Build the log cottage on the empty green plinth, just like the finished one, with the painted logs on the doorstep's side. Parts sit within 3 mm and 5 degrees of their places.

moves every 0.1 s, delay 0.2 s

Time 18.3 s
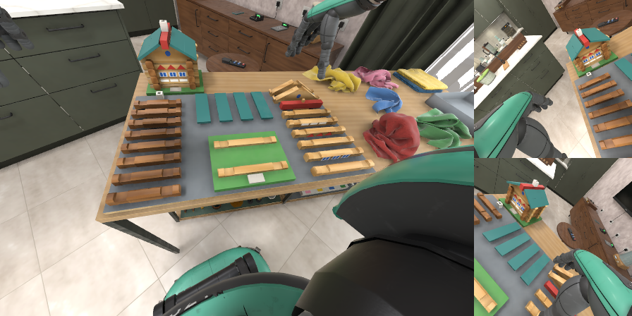C554 R545537353500600500457500590096t515488623i521606624m504606625r487607622l472604602e616506274 L422529310500600500543500410096t515512623i521394624m504394625r487393622l472396602e384516226 E474544

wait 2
Li501500500r500511501l500502501
Li502500500m501500500r500542494l502524507
Li502500500m502500500r502563467l506554496
Lr503551448l507561468
Ll504538454
Ll502511463
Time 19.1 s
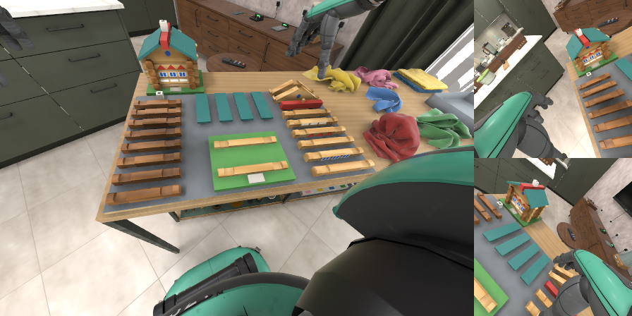C554 R545537353500600500457500590096t515488623i521606624m504606625r487607622l472604602e616506274 L422529310500600500543500410096t515512623i523395624m505394625r488437614l474423609e384516226 E474544

Ll500500484
Lr500500495l501500494
Ll500500498
Ri501500500r500489501l500498501 Lr500499497
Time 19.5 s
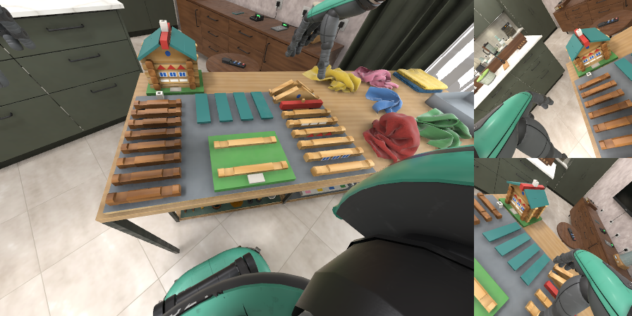C554 R545537353500600500457500590096t515488623i521606624m504606625r487607622l472604602e616506274 L422529310500600500543500410096t515512623i523394624m506394625r490460570l479461561e384516226 E474544

Ri502500500m501500500r500458494l502476507
Ri502500500m502500500r502437467l506446496
Rm502500500r503449447l507439468
Rr502476456l505461455
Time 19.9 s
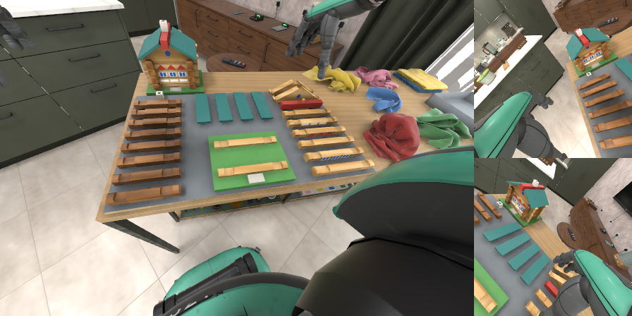C554 R545537353500600500457500590096t515488623i522605624m504606625r487577620l473589608e616506274 L422529310500600500543500410096t515512623i523394624m506394625r490460567l479461560e384516226 E474544

Rr501496479l501488464
Rl500500486
Rr500500498l501500497
Rr500501496l501501497 B497498497
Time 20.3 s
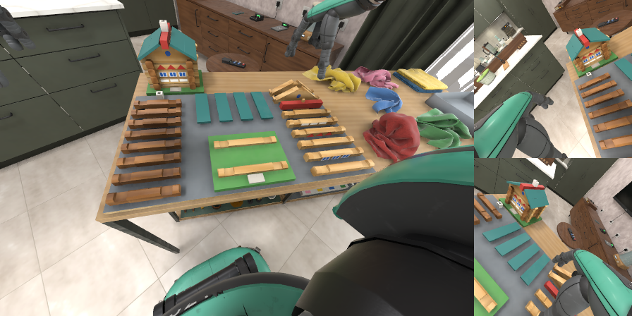C554 R545537353500600500457500590096t515488623i523606624m506606625r490539571l479538566e616506274 L422529310500600500543500410096t515512623i523394624m506394625r490460567l479461560e384516226 E474544

Rr500500498l501500498 B490494491
Rr500500498l500500498 B479488482
Rr500501499l500500499 B468482473
Rr500501499 B459477465
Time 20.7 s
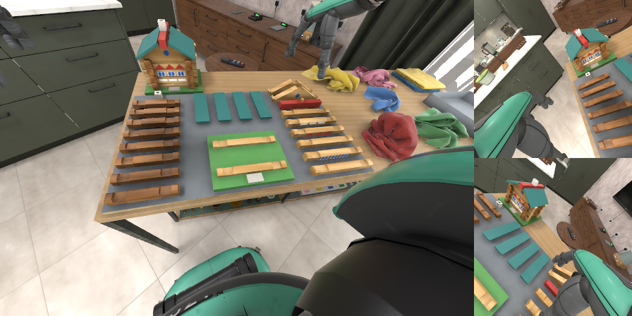C554 R545538353500600500457501590096t515488623i523606624m506606625r490539567l479538561e619506272 L422529309500600500543500410096t515512623i523394624m506394625r490460567l479461560e387516225 E474544

B454474460
B451473458
B451473458
B454475460
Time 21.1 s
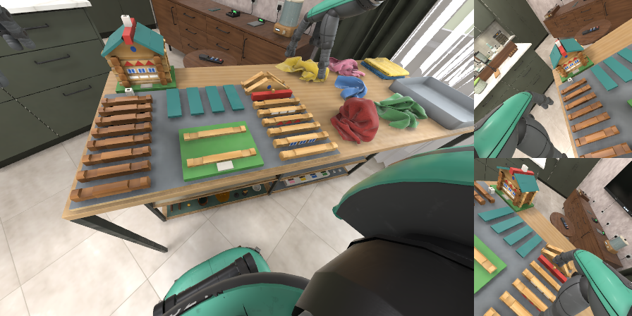C554 R545537353500600500457500590096t515488623i523606624m506606625r490540566l479539560e616506274 L422528310500600500543500410096t515512623i523394624m506394625r490460567l479461560e384516226 E474544

R499499499 B460478464
B468482471
L497501501 B477487480
B488493490
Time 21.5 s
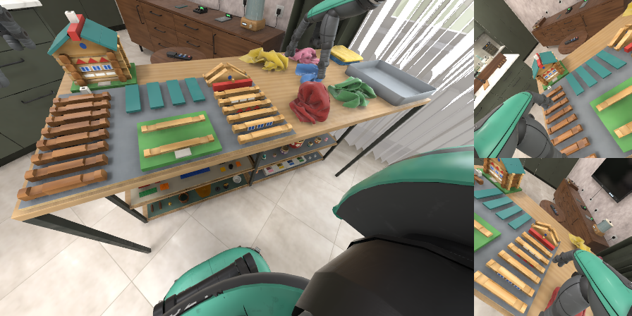C553 R545537354499600500457500590096t515488623i523606624m506606625r490540566l479539560e617506273 L422528310499600500543501410096t515512623i523394624m506394625r490460567l479461560e385516227 E474544

hold
hold
hold
hold
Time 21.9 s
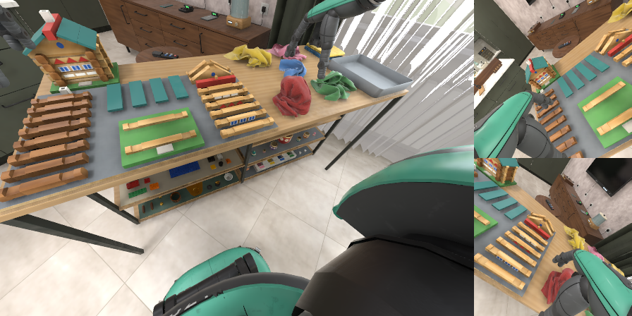C553 R545537354499600500457500590096t515488623i523606624m506606625r490540566l479539560e615506274 L422528310499600500543501410096t515512623i523394624m506394625r490460567l479461560e383516227 E474544

hold
hold
hold
hold
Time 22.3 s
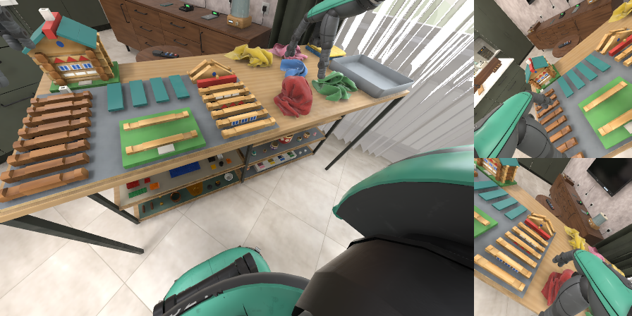C554 R545537353500600500457500590096t515488623i523606624m506606625r490540566l479539560e616506274 L422528310500600500543500410096t515512623i523394624m506394625r490460567l479461560e384516226 E474544

R499501500e500505502 L499502500e500506503
R500508501e501519507 L500508501e500526513
R500518501499500500500e501532510 L500518502499500500500e501547523
R499523502e500535508 L500524502e503557527
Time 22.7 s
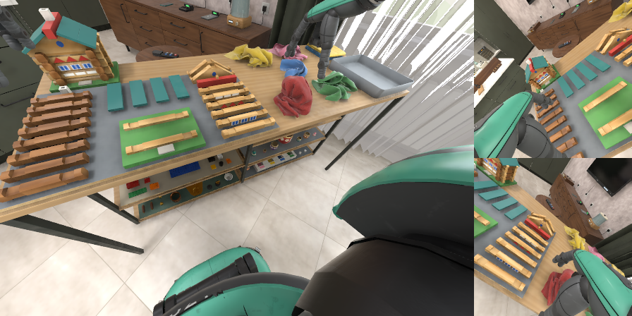C554 R545537353500600500457500590096t515488623i523606624m506606625r490540566l479539560e616508275 L422528309500600500543500410096t515512623i523394624m506394625r490460567l479461560e384520228 E474544

R499521501e499530504 L500522501e504554527
R501511499501500500500e499522500 L501512499e506543525
R502502497e500512499 L501501497e508527519
L501496497501500501500e506511510
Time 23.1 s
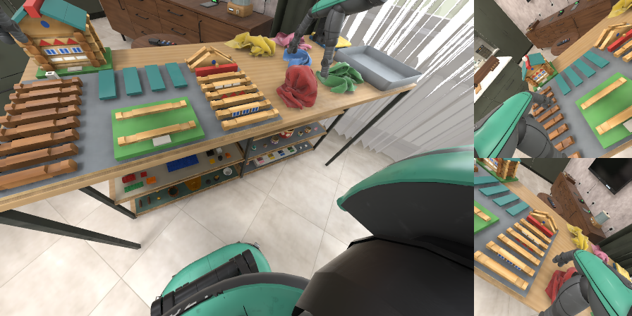C556 R547537350500600499457501590096t515488623i523606624m506606625r490540566l479539560e618511272 L424528306500600500543500410096t515512623i523394624m506394625r490460567l479461560e387531234 E474544

L501497498
R500501499
hold
hold
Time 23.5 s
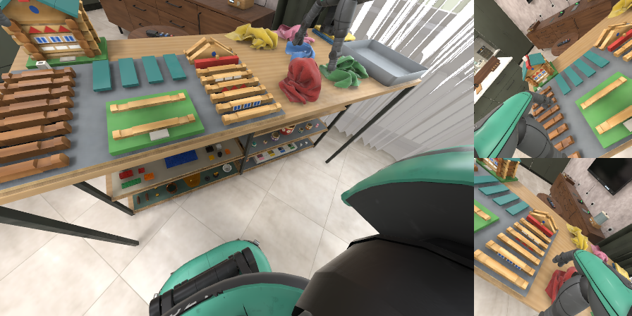C556 R548535349500600500457500590096t515488623i523606624m506606625r490540566l479539560e618510272 L424525305500600501543501410096t515512623i523394624m506394625r490460567l479461560e389533237 E474544

E512493
E539477
E570458
E592445
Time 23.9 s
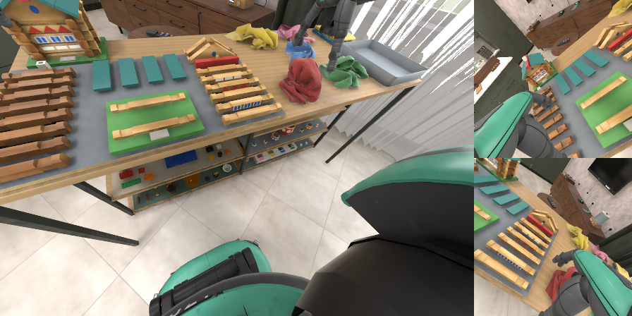C556 R548535348500600500458500591096t515488623i523606624m506606625r490540566l479539560e619510271 L425526306499600500542501409096t515512623i523394624m506394625r490460567l479461560e389532237 E474544

E592445
E569459
hold
hold
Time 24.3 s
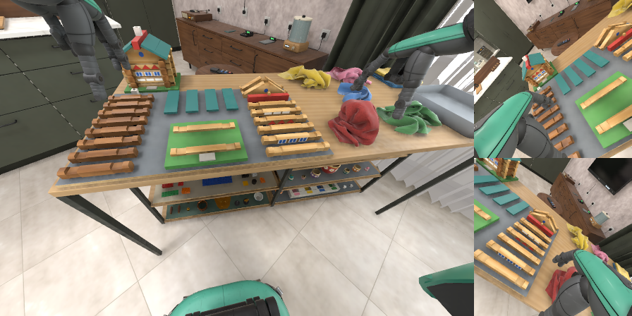C546 R586538321500600500491500600096t515488623i523606624m506606625r490540566l479539560e627514225 L456529323500600501509501400096t515512623i523394624m506394625r490460567l479461560e399536271 E495532

hold
hold
hold
hold
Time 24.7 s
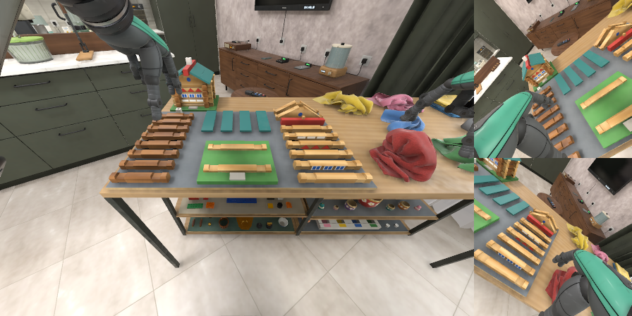C543 R595540312500600500500500600096t515488623i523606624m506606625r490540566l479539560e626515213 L465531326500600501500501400096t515512623i523394624m506394625r490460567l479461560e404537279 E500529

hold
R501500501
R503500504501501501500
R506501509502502503500e503511507
R509502516502502506500e505519513
R511504523503503508500e505524520
R511507529502503508500e504527527
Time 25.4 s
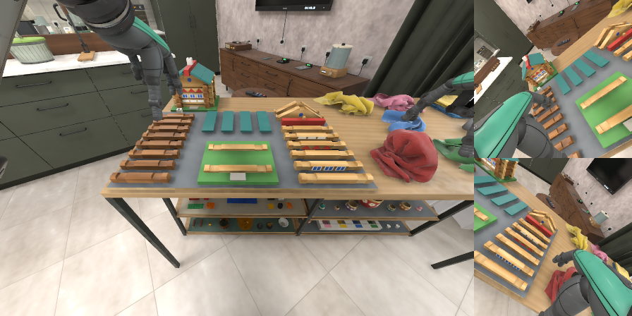C543 R596540315497600501501499600096t515488623i523606624m506606625r490540566l479539560e627519215 L465531326500600501500501400096t515512623i523394624m506394625r490460567l479461560e404537279 E500529

R508510535502503508500
R503514541501502508500e499531541
R496515547501502507500e494528547
R487514551500500505500e488522553
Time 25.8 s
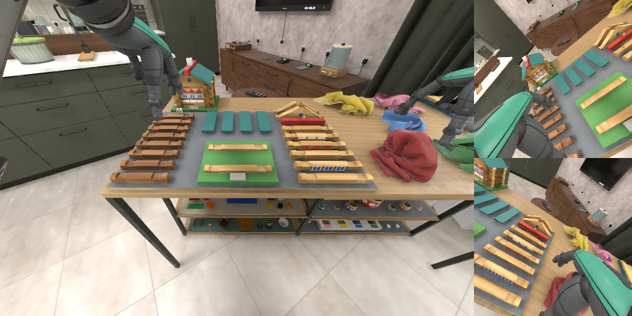C543 R600543327485599504505497600096t515488623i523606624m506606625r490540566l479539560e628531228 L465531326500600501500501400096t515512623i523394624m506394625r490460567l479461560e403537279 E500529

R477515552499499502500e483516556
R469512552498498499500e478508555
R464507549499498496500e474501554
R461502544499497493500e471495549
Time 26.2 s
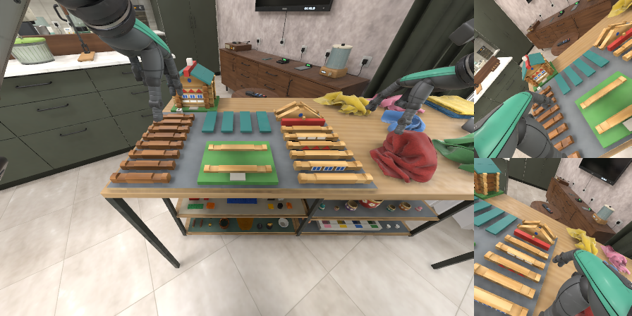C543 R593550348479598502505499600096t515488623i523606624m506606625r490540566l479539560e621538250 L465531326500600501500501400096t515512623i523394624m506394625r490460567l479461560e403537279 E500529

R461498539500497491500e469491545
R463494533500498491500e470486538
R468492527501499491500e473485530
R474490520501499491500e477485522
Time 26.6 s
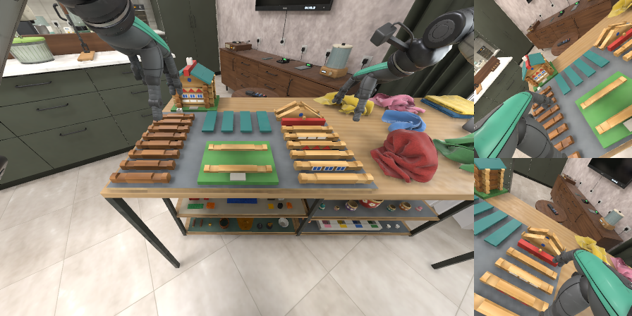C543 R578551365488599499501501600096t515488623i523606624m506606625r490540566l479539560e609535269 L465531326500600501500501400096t515512623i523394624m506394625r490460567l479461560e404538279 E500529

R481491514502499493500
R488494508501499495500
hold
R499499501
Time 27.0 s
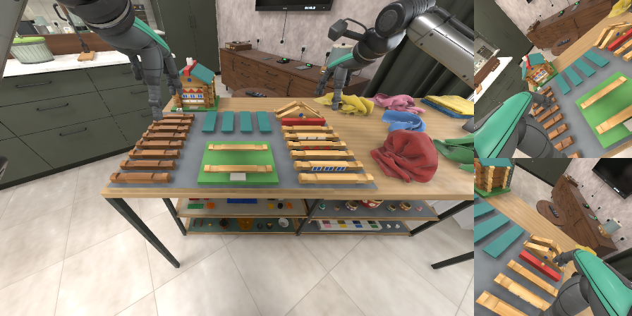C543 R569548372498600499500501600096t515488623i523606624m506606625r490540566l479539560e602531275 L465531326500600501500501400096t515512623i523394624m506394625r490460567l479461560e404537279 E500529

hold
hold
hold
hold
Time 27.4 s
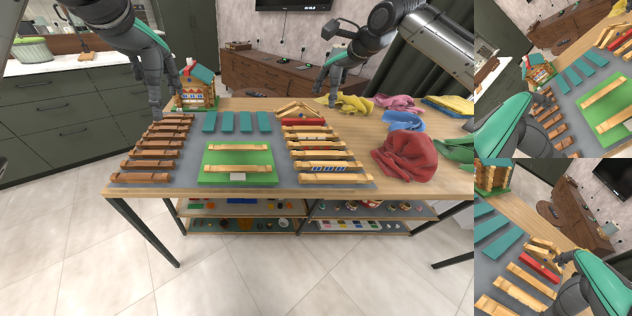C543 R568547373500600500499500600096t515488623i523606624m506606625r490540566l479539560e601530277 L465531326500600501500501400096t515512623i523394624m506394625r490460567l479461560e404537279 E500529

R500504500t500501500i500497501m500499500 L494506499t500499500i501503501m500501500e490499493
R500509499t500506501i500490501m500493500 L488513498t500494501i501510501m500507500e479499485
R500512499t500512501i500485501m500488500 L481519497t500488501i500515501m500512500e470498477
R499513499t500514501i501488500m500488500 L477523497t500486501i500512500m500512500e467496471
R499517500t500512500i501490500m500488500 L473527497t500488500i500511500m500512500e466498466
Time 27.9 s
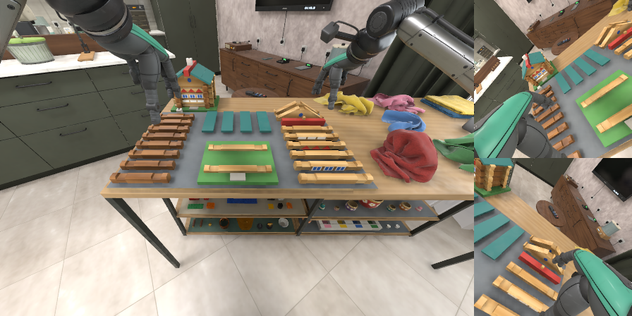C543 R568549373500600500499500600094t515491624i523598626m506602625r490540566l479539560e601531276 L462534326500600501500501400093t515509624i524402626m506398625r490460567l479461560e397537274 E500529

R500520499t500510500i500489500m500488500 L471529496t500489500i500511500m500512500e470504465
R500523499t500512500i500488500m500488500 L470531495t500488500i500512500m500512500e473509464
R500522500501500500500t500513500i500489500m500488500 L470532496t500487500i500511500m500512500e476508463
R500523500t500511500i500489500m500488500 L470533496t500489500i500511500m500512500e478507462
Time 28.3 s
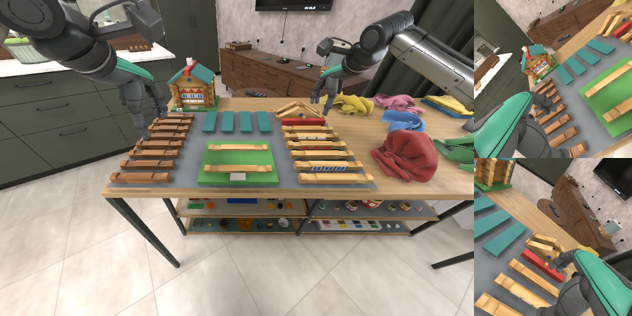C543 R568556373500600500499500600066t515505624i524585626m506588625r490540566l479539560e602534275 L453544325500600501500501400065t515494624i524415626m506412625r490460567l479461560e387537263 E500529

R500522499t500510500i500495500m500490500 L470533496t500490500i500505500m500510500e481504462
R500522499t500502500i500496500m500495500 L472532496499500499500t500498500i500504500m500505500
R500520500t500503500m500497500 L475531497t500497500m500503500
R500517499t500501500i500498500 L479530497500500500500i500503500r500500499
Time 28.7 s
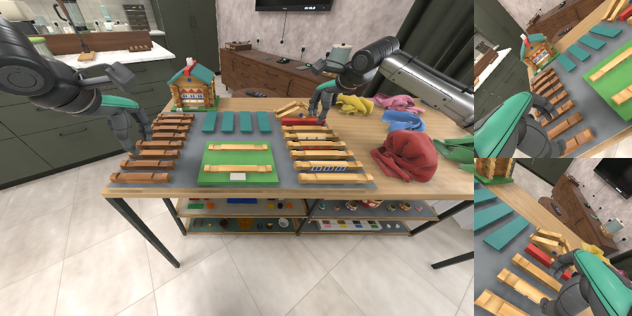C543 R568566373500600500499500600036t515521624i524572626m506572625r490540566l479539560e604538273 L439559323500600500500500400036t515479624i524428626m506428625r490460567l479461560e376540244 E500529

R500512500t500508499i499495499m500495499r500500498l500501498 L483528497t500492499i500504499m500504499r500500498l500499498
R500510500t500501500i500499500m500499500r500500499l500500499 L488523498t500499500i500500499m500501500r500500499l501500500
R500509500t500501500i500501500m500501500 L493518499i500498500m500499500
R500506499t500498500r500500501l500500501 L497511500t500502500r500500501l500500501
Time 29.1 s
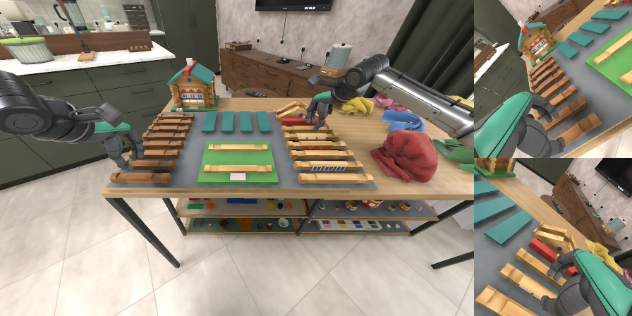C543 R568572373500600500499500600029t515525624i523568625m506569625r490540565l479539559e605541273 L431571322500600500500500400028t515475624i524432625m506431625r490460565l478461559e373538235 E500529

L499504500t500501500
hold
hold
hold
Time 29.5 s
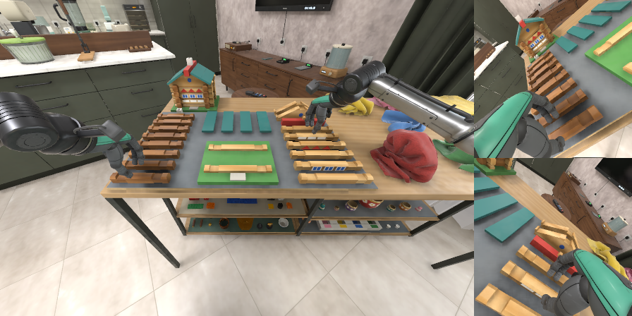C543 R568575373500600500500500600032t515523624i524570625m506571625r490540566l478539560e605541272 L430575322500600500500500400032t515477624i524429625m506429625r490460566l479461560e373538233 E500529

L502508498
L504517497499500499500
L504521497
L502519499
L501512499
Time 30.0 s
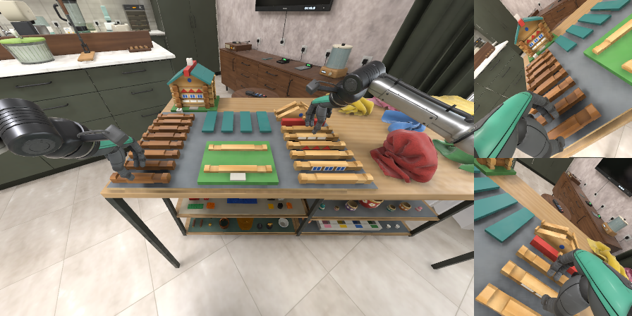C543 R568575373500600500500500600032t515523624i524570625m506571625r490540566l478539560e605541272 L431579321501600499500499400032t515477624i524429625m506429625r490460566l478461560e373538233 E500529

hold
hold
Lm501500500
hold
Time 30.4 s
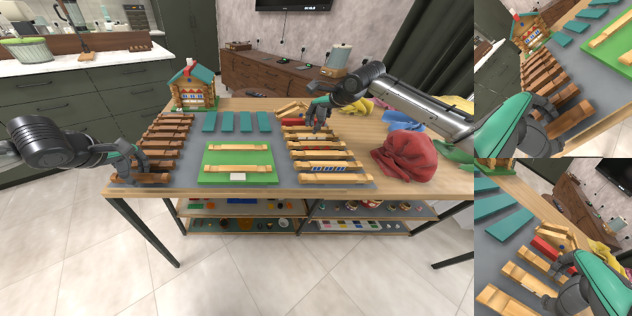C543 R568575373500600500500500600032t515523624i524570625m506571625r490540566l478539560e605541272 L431583321501600499500499400032t515477624i524429625m506430625r490460566l478461560e373539233 E500529

L500500500t500495500i500505500m500504500
Lm500504500
L500501500i500505500m500505500
L500501500t500496500i500505500m500505500
Lt500496500i500502500
Lt501490497i499505498m500504498r500500499l500500499
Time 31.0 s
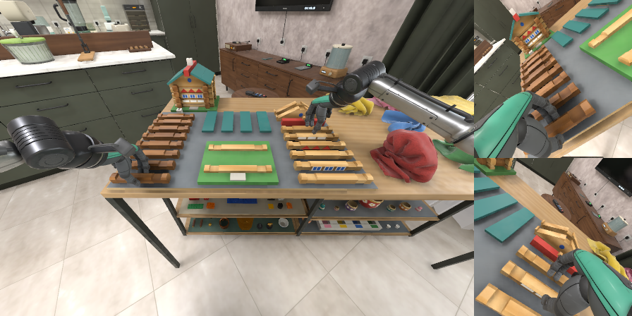C543 R568575373500600500500500600032t515523624i524570625m506571625r490540566l478539560e605541272 L431583321501600499500499400023t515472624i524434626m506434625r490460566l478461560e373539233 E500529

L500499499t502479493i498510497m499509496r500500497l501500497
Lt502475491i498513496m499511495
L500493500500501500500t502477491i498512496r500500497
L500484500500503500500t502477492i498514496m500512495r500500497l501500498
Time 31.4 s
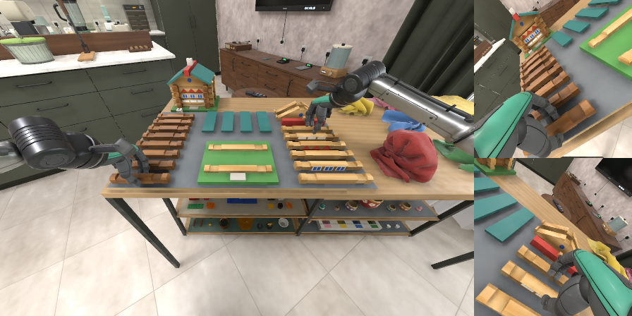C543 R568575373500600500500500600032t515523624i524570625m506571625r490540566l478539560e605541272 L431583321501600499500499400019t515470624i524435625m506435625r490460565l479461559e373539233 E500529

L504478502501508500500t502478492i499513496l500500498
L510479505501514500500t502479493r500500497l500500498
L517485507500519500500t502480493i499512496m499510496r500500497l500500498
L521490509500520500500t502481494i498511497l500499498
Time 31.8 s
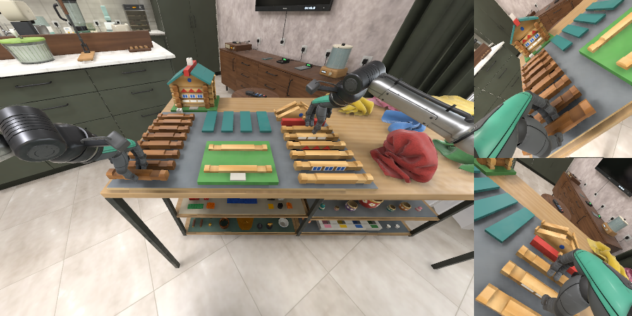C543 R568575373500600500500500600032t515523624i524570625m506571625r490540566l478539560e605541272 L432577321501600500493500400018t515469624i524436625m507436625r491460561l479461555e373538234 E500529

L524495509500520500500t502482494i498510497m499509496r499499497l500499498
L524497510500520500500t502483495m500509497l500499498
L524498510500520500500i499510497
L524500509500520499500t501484495m500508497r500499499l500499499
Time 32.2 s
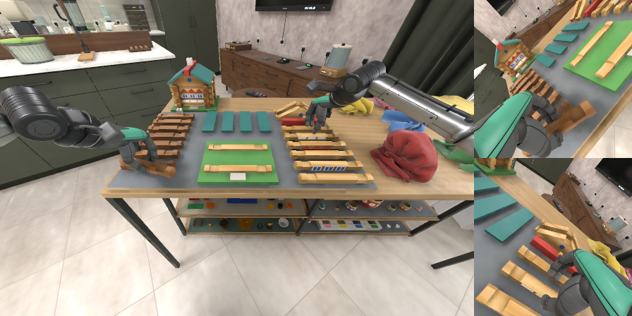C543 R568575373500600500500500600032t515523624i524570625m506571625r490540566l478539560e605541272 L439574324501600499469499405019t515470624i524436626m506436625r490460558l479460553e375541239 E500529

L524500509500520499500i499509497m499508497l500499499e511508521
L524500509501520499500t501485495r500498499e512507522
L524500509501520500500i498508498e514507523
R500500500 L524501509500520500500
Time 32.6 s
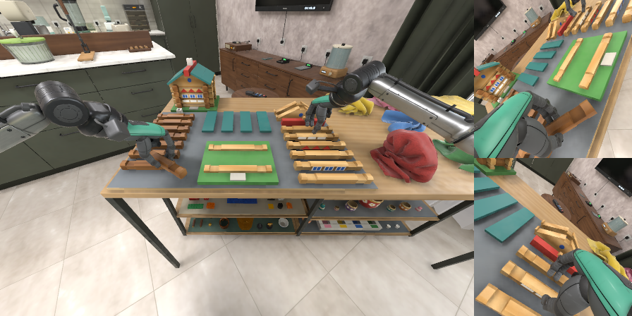C543 R568575373500600500500500600032t515523624i524570625m506571625r490540566l478539560e605541272 L449574328501600499443499418019t515470624i524436625m507436625r490458557l478459551e379546249 E500529

L524499510500520500500
L524500510500520499500t502483495i499509497
L524500509501520499500
L524500509501520500500
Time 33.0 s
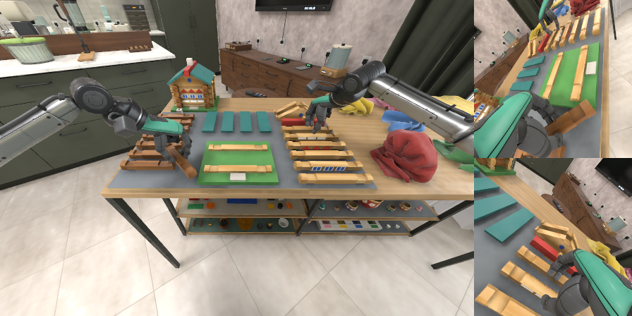C543 R568575373500600500500500600032t515523624i524570625m506571625r490540566l478539560e605541272 L459574332500600499423500437019t515470624i523436626m506436625r490457556l478458551e386549258 E500529

L524499509501520500500
L525499509500520500500
L524500509500519500500
L524500510500520500500
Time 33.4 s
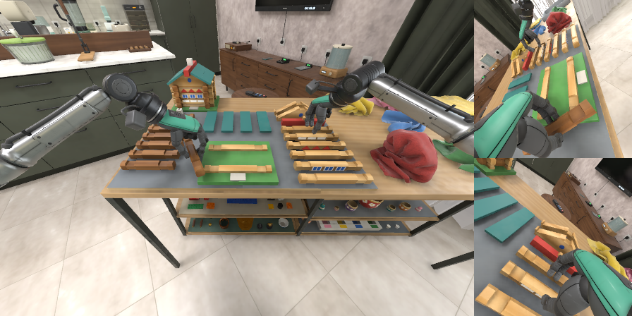C543 R568575373500600500500500600032t515523624i524570625m506571625r490540566l478539560e605541273 L470574337501600500407500464019t515470624i524436625m506436625r490457556l478458551e397552271 E500529

L523500509501519500500
L522500508501518500500
L516500505500513500500
L508499503
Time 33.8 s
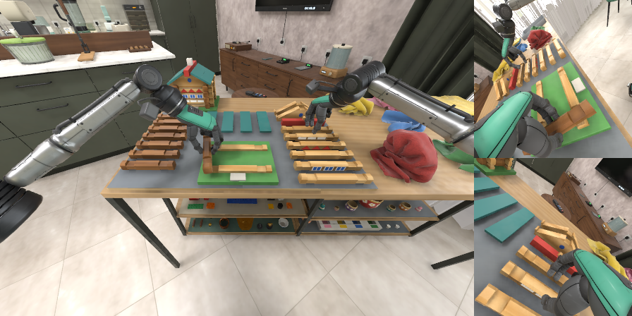C543 R568575373500600500500500600032t515523624i524570625m506571625r490540566l478539560e605541272 L479574341500600500400500491019t515470624i524436625m506436625r490457556l478458551e409552279 E500529

hold
hold
hold
L501504499500500502500
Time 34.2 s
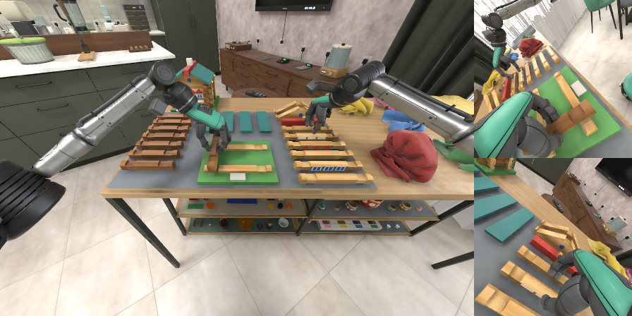C543 R568575373500600500500500600032t515523624i524570625m506571625r490540566l478539560e605541272 L482574342500600499400500499019t515470624i524436625m506436625r490457556l478458551e412551281 E500529

L502508498500501503500
L502510498
L501509499500500501500
L500507500
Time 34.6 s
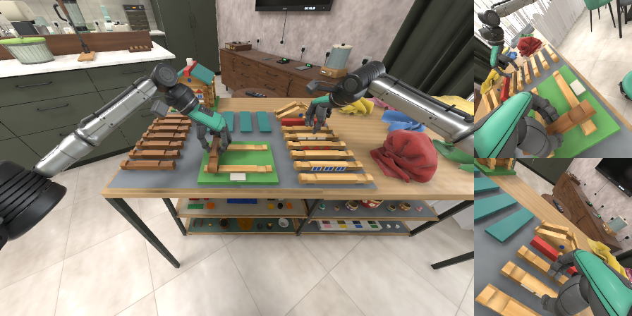C543 R568575373500600500500500600032t515523624i524570625m506571625r490540566l478539560e605541272 L483576341498600499400498500019t515470624i524436625m506436625r490457556l478458551e412552281 E500529

L500505500
L500503499
hold
hold
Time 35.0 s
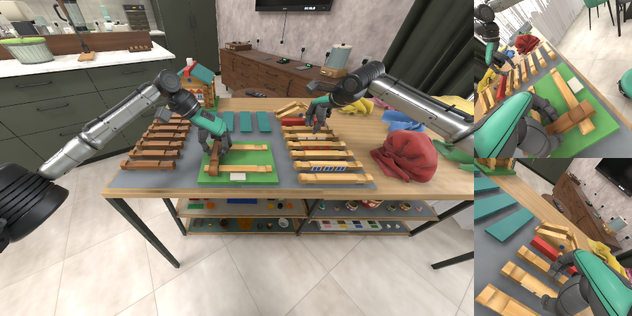C543 R568575373500600500500500600032t515523624i524570625m506571625r490540566l478539560e605541272 L483579341497600499400497500019t515470624i524436625m506436625r490457556l478458551e412553281 E500529

hold
L500500500t501491498i499505499m500505498
L500501500t500501500i500501500m500501500
Li500499500m500499500
L500500500t500501500i500498500m500498500
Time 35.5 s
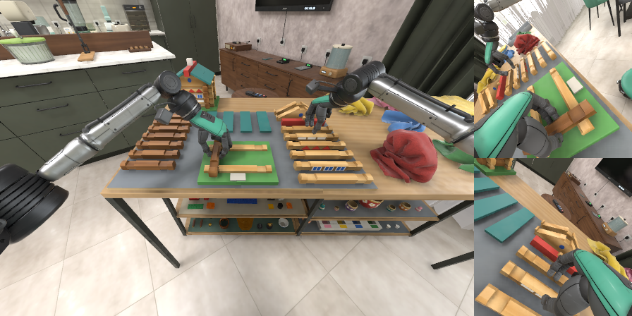C543 R568575373500600500500500600032t515523624i524570625m506571625r490540566l478539560e605541273 L483579341497600499400497500021t515472624i524436626m506435625r490457556l478458551e412553281 E500529

L500499500t500501500i500497500m500497500
L500496500t500502500i500497500m500497500
L500488500500498500500t500504500i500496500m500496500e498492502
L500480500500495500500r500501502l500501501
L496477499500489500500r500503503l501503503
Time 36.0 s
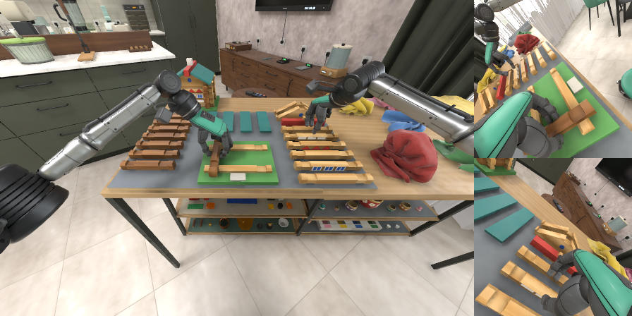C543 R568575373500600500500500600032t515523624i524570625m506571625r490540566l478539560e605541272 L483579341497600499400497500026t515473624i524432626m506432625r490457556l478458551e412553281 E500529

L490479498500483500500r500502506l501502505
L482486497500480500500r500501504
L476493497500480499500l500500502
L473498496500480499500r500500502l500500502
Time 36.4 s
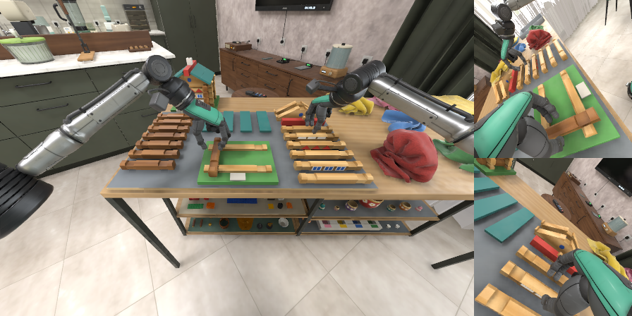C543 R568574373500600500500500600032t515523624i524570625m506571625r490540566l478539560e605541272 L479570341497600499402497479031t515476624i524430626m506430625r490460561l479461555e406549279 E500529

L473499496501480500500r500500502
L474499496501480500500r500500502
L474500496500480500500r500500502l501500502
L473500496500480500500r500500502
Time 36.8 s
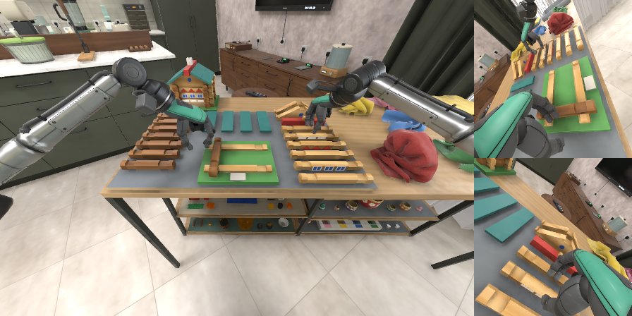C543 R568575373500600500499500600032t515523624i524570625m506571625r490540566l478539560e605541272 L469569339498600499412498452031t515476624i524430626m506430625r490459563l478461557e396549271 E500529

L473500496500480500500r500500502
L473499496500480500500l500500501
L474499496500480500500e482492480
L474500495500480500500
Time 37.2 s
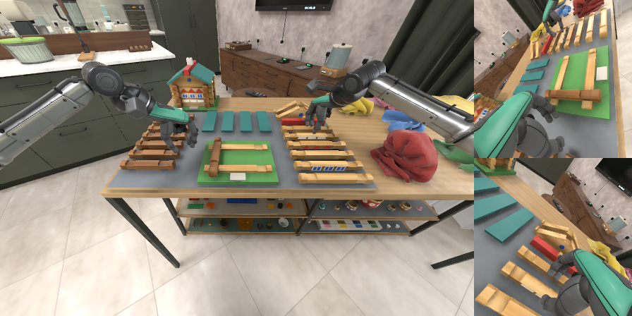C543 R568575373500600500500500600032t515523624i524570625m506571625r490540566l478539560e605541272 L459569338499600499427499432031t515476624i524430626m506430625r490460565l479461559e390549264 E500529

L474500496500480500500
L473500496500480500500
L473500496500480500500
L474501496500480500500
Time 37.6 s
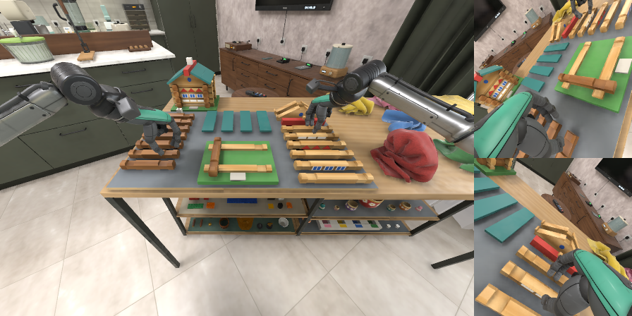C543 R568574373500600500500500600032t515523624i524570625m506571625r490540566l478539560e605541272 L449569336500600499449499414031t515476624i524430626m506430625r490459566l479461559e383546256 E500529

L474502496500480500500
L474505496500480500500
L476508496500480500500
L482512497500482501500
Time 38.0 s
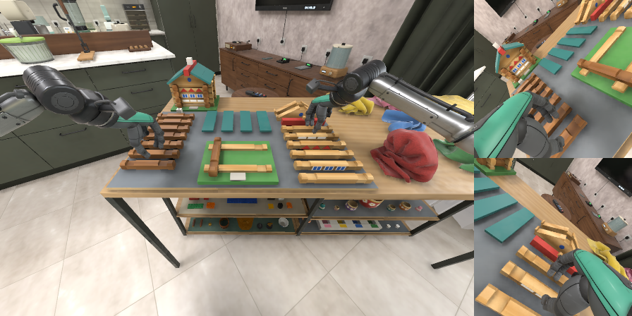C543 R568574373500600500500500600032t515523624i524570625m506571625r490540566l478539560e605541272 L437570335501600499478499402031t515476624i524430626m506430625r490459566l479461559e378543247 E500529

L488515498500484501500
L494511499500490500500
L498505499500496500500
hold
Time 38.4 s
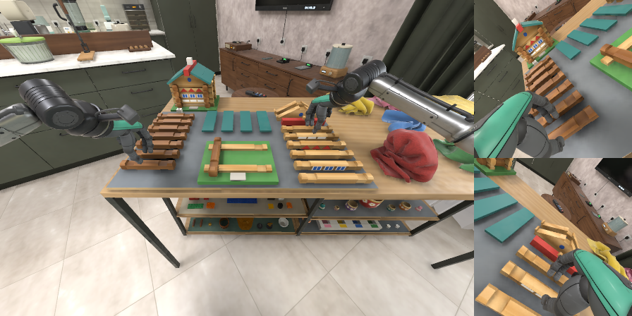C543 R568574373500600500500500600032t515523624i524570625m506571625r490540566l478539560e605541272 L431575334501600499500499400031t515476624i524430626m506430625r490459566l479461559e377543244 E500529

hold
L500499500
hold
L500501500
L500508500
L501515500
